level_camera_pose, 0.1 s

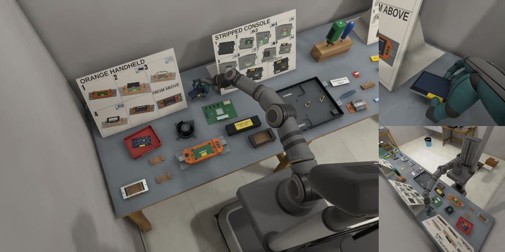R 27 1220 805, -48 81 -34, -58 0 82, 25, tips 13 14 91, 13 67 91, 5 37 53. Base. Camera 1244, -1 89 46, 100 1 0
R507805451452581466442500582025t500500500i500500500m500500500 B500500500

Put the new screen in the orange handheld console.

R507804451452581466442500582011t501513497i501487496
